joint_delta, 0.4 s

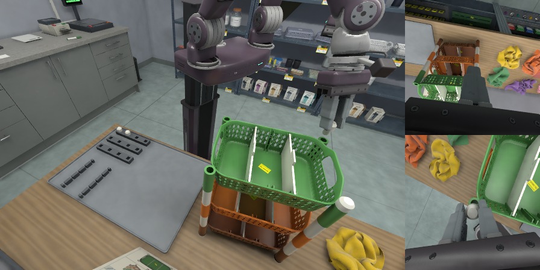R joints -5 28 2 104 -23 30 -126, 533 -193 414, 32 -17 -93, -51 -86 -2, 23. L joints -19 2 22 100 23 44 -64, 416 -1 480, 13 -34 -93, 93 37 -1, 0. Torso joints 919. Base. Camera 567 -671 680, -52 51 -68, 67 74 5

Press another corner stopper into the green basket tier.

R505517500485499504494478 B500500500
